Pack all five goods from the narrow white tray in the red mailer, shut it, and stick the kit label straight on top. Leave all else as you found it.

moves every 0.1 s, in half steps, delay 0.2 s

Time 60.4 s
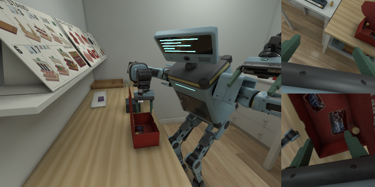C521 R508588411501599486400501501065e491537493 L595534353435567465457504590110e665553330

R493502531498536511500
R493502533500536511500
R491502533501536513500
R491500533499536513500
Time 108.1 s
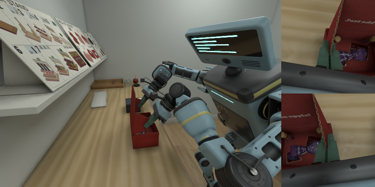C521 R500584423436575483473499596002e557539505 L508585373433574498497500600001e568578310

R511518496493510531500 L508522505496490529500e503492490
R511520500494502534500 L509524501495496532500e506492483
R511518500495500532500 L508522499494500530500e506490483
R506514500497500525500 L506518500496500523500e502486489
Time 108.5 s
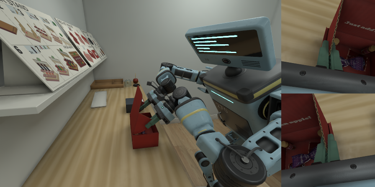C521 R502587421421561490488501599002e555542501 L509588376422561486481498598001e567575311

R504510499498500516500 L504512499497500514500e500484494
L502508499e499490498
hold
hold
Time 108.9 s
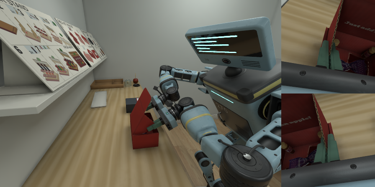C521 R503591421411544489488502599001e554548501 L511591376412544485482497598001e568573308

hold
R502500499500498500515
hold
hold
hold
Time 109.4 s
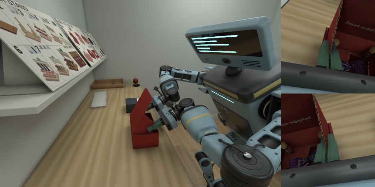C521 R503591421411544489488501599001e554548501 L511591376411544485482497598001e568572308

R505500502500500496500
R514500503502500489500
R525498503502502482500
R536498505503502475500
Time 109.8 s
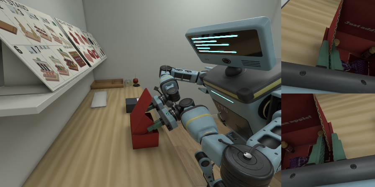C521 R504591421411545488487501599016e554547502 L511591376411544485482497598001e568572308

R543498505504500473500
R541498506503500473500e507478508
R532498505502500478500e506480504
R520498503502500484500e504486505
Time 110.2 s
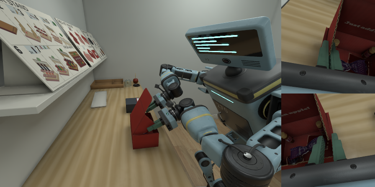C521 R512590422420559490488501599016e555544503 L511591376411544485482497598001e568572308

R511498517e509494518
R500498545500498496500e524498546
R492488557501488497500
R488478546502474495500
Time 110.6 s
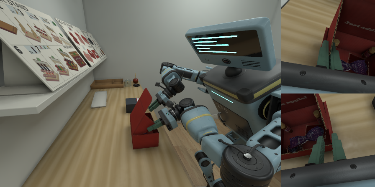C521 R517590424427568491488501599016e556541505 L511591376411544485482497598001e568572308

R486470529504464494500
R484468519504462494500
R485468517503462492500
R488468518505462492500
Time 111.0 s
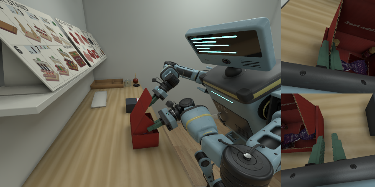C521 R515585434432570480472500596016e565541519 L511591376411544485482497598001e568573308

R487466516506462493500e526486524
R485466510507462495500
R482468505507462495505
R483472500509462496500
